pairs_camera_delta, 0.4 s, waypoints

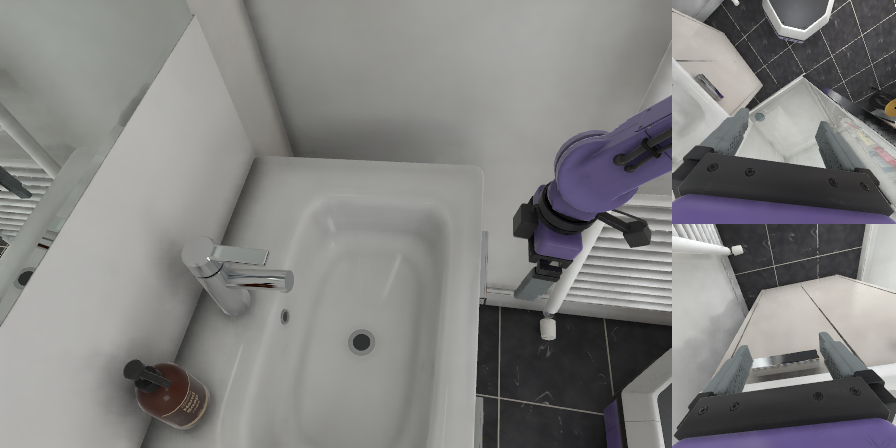R 279 55 693, -3 55 84, -20 82 -54, 94. L 346 234 180, 15 57 81, 54 63 -55, 94. Camera 1441, -15 -57 -81

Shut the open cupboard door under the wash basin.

R: position x=+12 y=-21 z=-35 rotation rx=-1.2 ry=+5.2 rz=-3.4 grip=+1 | L: position x=+0 y=+0 z=+0
